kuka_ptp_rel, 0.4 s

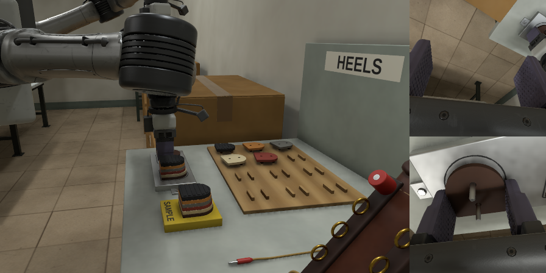R joints 96 63 -111 135 81 -77 91, 362 -264 814, 0 0 -100, -32 -95 0, 56. L joints 113 11 -86 93 113 -97 84, 447 -41 1083, 0 0 -100, 0 -100 0, 94. Torso joints 198. Base. Camera 63 -974 1091, 49 82 -30, 86 -51 0

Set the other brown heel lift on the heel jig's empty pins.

R: PTP_REL {A1 -1.05, A2 -0.22, A3 -0.38, A4 -0.29, A5 -1.24, A6 0.66, A7 0.20}
R: GRIP(46.6)
